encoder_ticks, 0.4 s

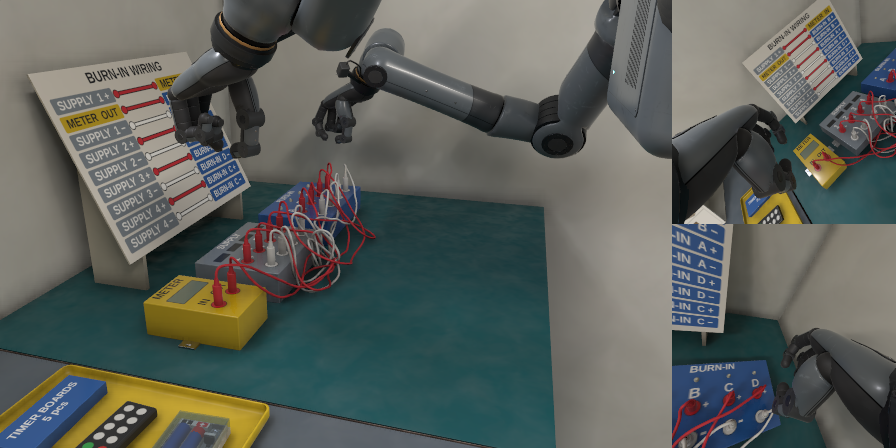R joints 13 32 -1 101 11 -80 51, 603 -416 149, 11 11 -99, 78 -63 1, 12, tips 17 27 107, 26 66 109, 6 44 75, -13 40 67. L joints 111 81 -122 127 58 -32 73, 565 152 258, -1 -10 -99, -96 28 -2, 11, tips 17 -27 108, 26 -66 109, 6 -43 74, -13 -40 66. Torso joints 703. Base. Camera 252 762 424, 26 -90 -35, -96 -28 0
2192,2414,2040,3201,2174,1137,2624,12,17,27,107,26,66,109,6,44,75,-13,40,67,3313,2971,656,3498,2713,1679,2874,11,17,-27,108,26,-66,109,6,-43,74,-13,-40,66,703,0,0,2048

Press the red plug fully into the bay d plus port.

2185,2450,2088,3345,2263,1019,2560,12,17,27,107,26,66,109,6,44,74,-13,40,66,3312,2971,656,3498,2711,1680,2875,11,17,-26,107,25,-65,109,6,-44,74,-13,-40,66,703,0,0,2048
